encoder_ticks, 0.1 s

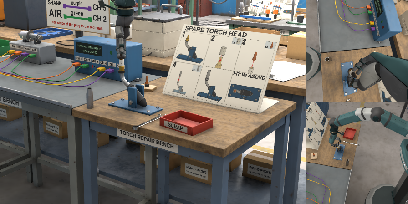R joints 21 67 60 53 -49, 613 -230 198, -54 -28 -80, 71 37 -60, 25, tips 15 27 125, 24 67 125, 6 67 125. Torso joints 835. Base. Camera -988 -1070 582, 87 39 -30, 41 -91 1
2288,2810,2732,2652,1493,25,15,27,125,24,67,125,6,67,125,835,0,0,2048

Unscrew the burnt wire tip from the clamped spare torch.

2309,2818,2714,2662,1809,25,15,26,124,24,67,125,6,67,125,835,0,0,2048
